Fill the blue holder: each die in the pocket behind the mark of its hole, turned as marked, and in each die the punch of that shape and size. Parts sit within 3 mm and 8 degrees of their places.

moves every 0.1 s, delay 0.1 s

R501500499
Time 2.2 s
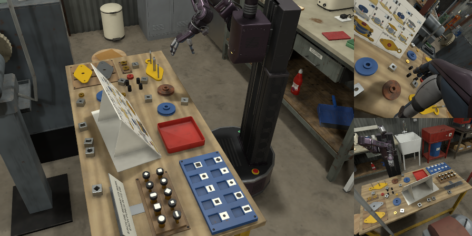C541 R506697602500600500401500487081t513490603i518589604m503589605r489590602l476588586e518630669

hold
Ri501500500r500491501l500498501
Rm501500500r500464495l502480506
Ri502500500m502500500r502446473l505455497
Rr502455456l506448474
Rl504465460
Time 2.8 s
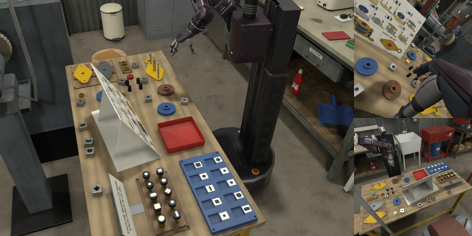C541 R506697602500600500401500487081t513490603i519589604m504589605r489555597l478568591e518631669

hold
Rl500499486
Rt500501500i500499500m500499500r500501495l500501495
R498502504500498500500t500512501i500485501m500488500e501498506
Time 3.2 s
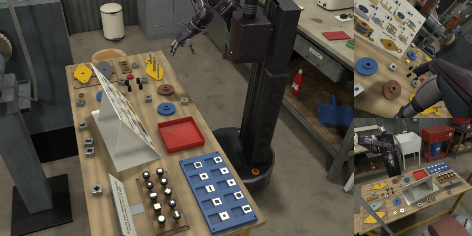C541 R506697602500600500401500487081t513489603i520589604m505589605r491533559l482532552e518631669

R495506512500494500500e503496515
R491509521500489500500t500515501i500487500m500488500r500500499e501500527
R489512527500486500500t500512500i500491500m500488500
R487514530500483500500t500506500i500495500m500493500
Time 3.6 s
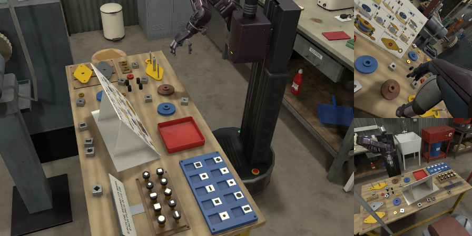C541 R504699607500600500402500480062t513501604i520574605m505578605r491534555l482533550e519630674

R486514530500481500500t500505500i500496500m500495500
R487514529500480500500t500504500e494528551
R488513528500480500500t500514499i500494500m500495499r500500498l501500499
R488513528501481500500t500505500i500497500m500497500r501500500l501500500
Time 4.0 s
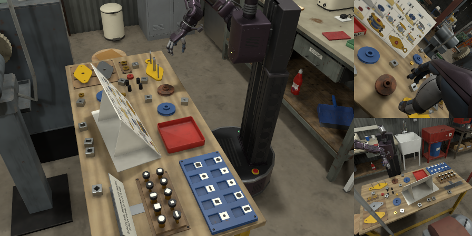C541 R499704617501600500409500459049t513509605i520569605m505571605r491534555l482533550e516638693

R488513527501481500500t501512498i500493499m500492498r500500498l500500498
R488513526500480500500t500494500i500503500m500501500r500500501l500500501
R488512526500480501500
R488513527500480501500m500504501
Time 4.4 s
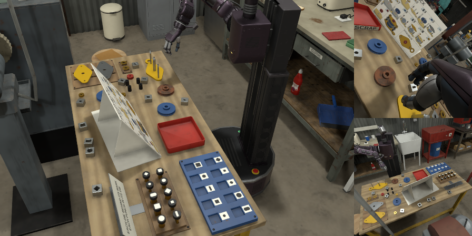C541 R494710629501600500425501434032t513519604i520563605m505564604r492534554l482533549e517649710

R488513526500480500500
R488513527500480500500t500498500
R487513527501480500500
R487514529501480500500
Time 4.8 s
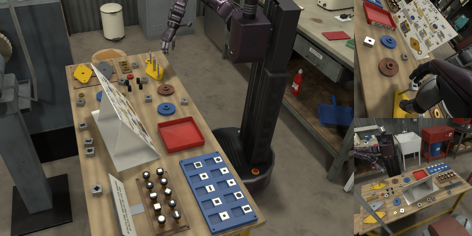C541 R488715640501600500446500416045t513511604i520568605m505568605r492534555l482533550e522658722

R487514529500481500500
R488513528500482501500
R489511525500485501500
R491510521501488501500e503510505
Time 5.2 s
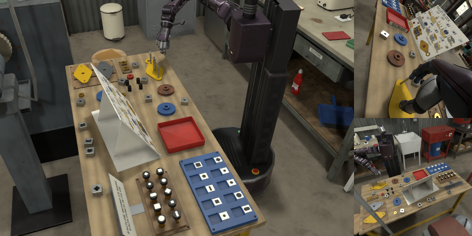C541 R483721652501600500469500405045t513511604i520568605m505568605r492534556l482533550e525667729

R493508516501491500500
R496505510501494500500
hold
hold
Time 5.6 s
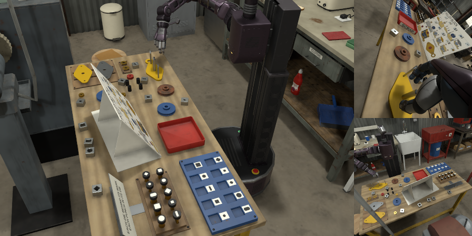C541 R480724659501600500482500402045t513511604i520568605m505568605r492534556l482533550e526670730

R500499499
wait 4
R502499498
hold
hold
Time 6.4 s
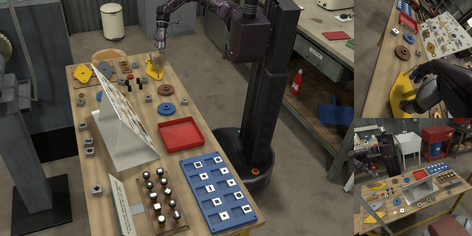C541 R480724659500600500482500402045t513511604i520568605m505568605r492534556l482533550e526670730

hold
R500499499
R501494499e500494500
R501487499e500487500
R501482499e501482501
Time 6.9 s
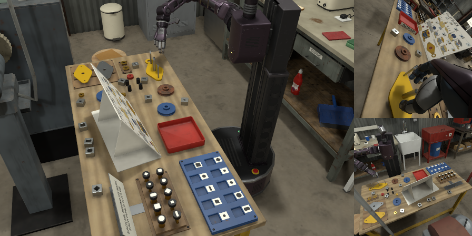C541 R480724659500600500482500402045t513511604i520568605m505568605r492534556l482533550e526670730

R501485499e500485500
R501491499
hold
hold
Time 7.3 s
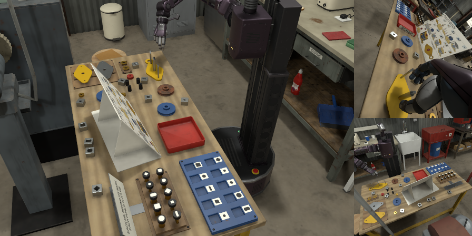C541 R480718659500600500482500402045t513511604i520568605m505568605r492534556l482533550e526664730

hold
hold
B503498504
B513491514
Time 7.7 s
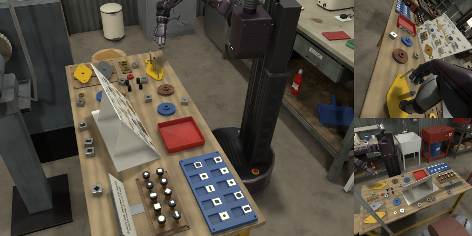C541 R480718659500600500482500402045t513511604i520568605m505568605r492534556l482533550e526664730

B526482528
B537474540
B543471546
B543471547
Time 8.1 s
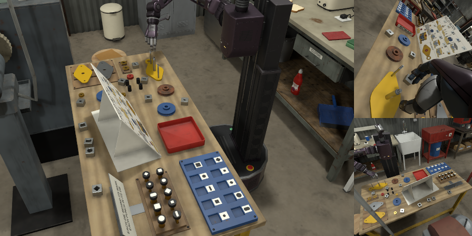C541 R465718655500600500491500400045t513511604i520568605m505568605r492534556l482533550e508664730

B537475541
R503498497 B527481531
B514490516
hold
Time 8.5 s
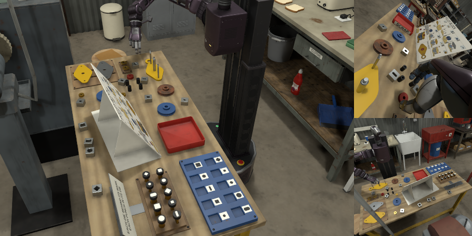C541 R447718647501600500503500400045t513511604i520568605m505568605r492534556l482533550e480664726

hold
hold
hold
hold
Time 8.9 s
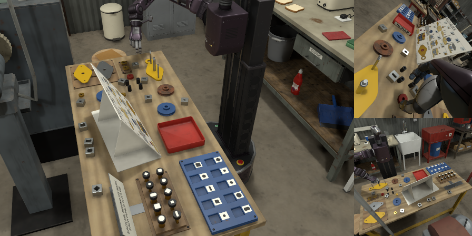C541 R448718647500600500503500400045t513511604i520568605m505568605r492534556l482533550e478664726

hold
hold
R497506505500497500500
R492513511500494500500
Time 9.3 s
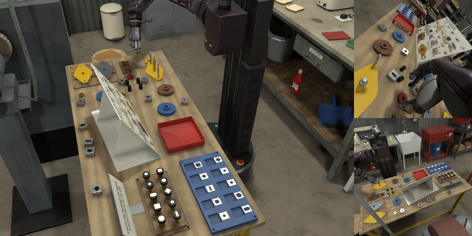C541 R448718647500600500503500400045t513511604i520568605m505568605r492534556l482533550e478664726

R488520517500490500500
R486523519500486500500
R484526522500484500500
R483526522500483500500
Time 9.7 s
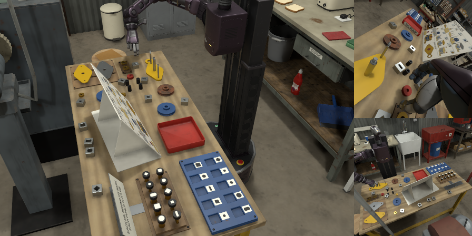C541 R442726654501600500518500402045t513511604i520568605m505568605r492534556l482533550e477669726

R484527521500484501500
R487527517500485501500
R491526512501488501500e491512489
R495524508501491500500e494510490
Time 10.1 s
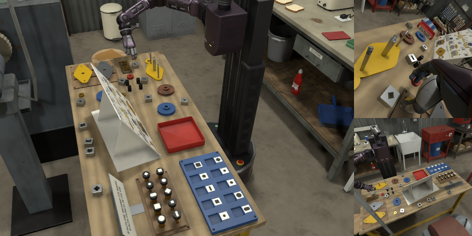C541 R436737662500600499538499408045t513511604i520568605m505568605r492534556l482533550e475676723

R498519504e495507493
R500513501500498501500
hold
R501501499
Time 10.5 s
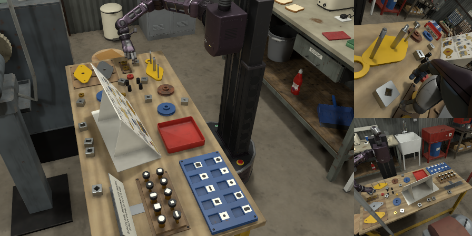C541 R435744664500600500544500410045t513511604i520568605m505568605r492534556l482533550e473679720

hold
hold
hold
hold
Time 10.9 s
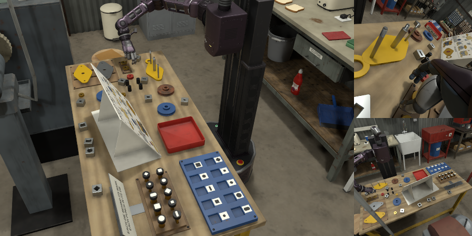C541 R435744664500600500544500410045t513511604i520568605m505568605r492534556l482533550e473679720

hold
R501495500500503500500
R501491501500506500500
R502487503500510500500
R503485506500513500500
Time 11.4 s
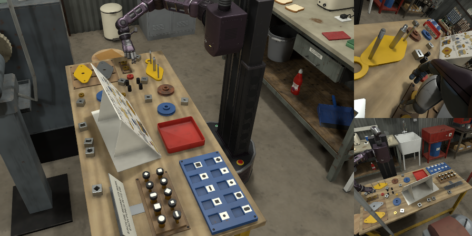C541 R435743664500600500541500409045t513511604i520568605m505568605r492534556l482533550e473678721

R504486511500516500500
R506489515500518500500
R506493517500519500500
R506497517500519500500
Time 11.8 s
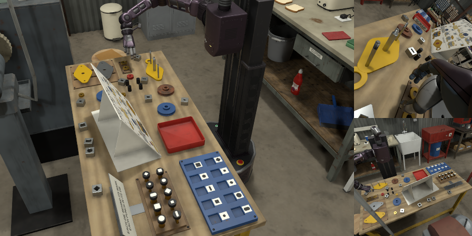C541 R436738668500600500521500402045t513511604i520568605m505568605r492534556l482533550e479676729

R506499517500518500500e520497520
R506500517500518500500
R505500518500518500500
R505503518500518500500
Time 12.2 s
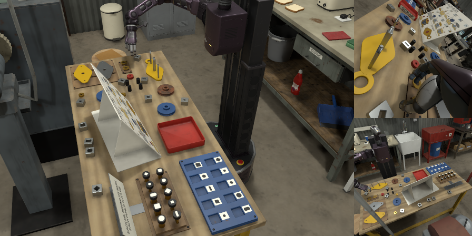C541 R437737674500600500499500400045t513511604i520568605m505568605r492534556l482533550e487675737

R505506516500517500500
R504509512500515500500
R503510508500511500500
R502510505500508500500
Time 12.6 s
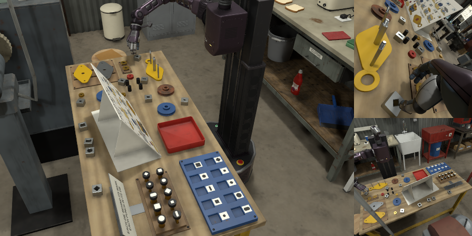C541 R439739682500600500473500404045t513511604i520568605m505568605r492534556l482533550e494676743

R502511502
R501511501500502500500
R501507500
hold
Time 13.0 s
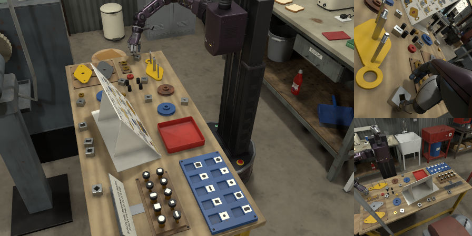C541 R440744683500600500466500406045t513511604i520568605m505568605r492534556l482533550e495677743

R501500499
hold
hold
R500506503500503500500
R500512506500505500500
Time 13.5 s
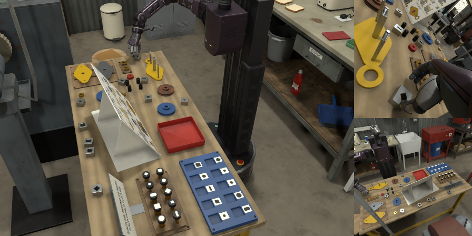C541 R440744683500600500465500406045t513511604i520568605m505568605r492534556l482533550e495677743

R500516505
R500514502501502500500
R500509500
hold
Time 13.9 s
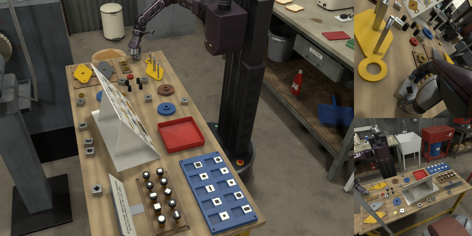C541 R439750685500600500461500408045t513511604i520568605m505568605r492534556l482533550e495679743

hold
R501499499
hold
Rt500505500i500495500m500495500
hold
Rt500505500i500495500m500495500
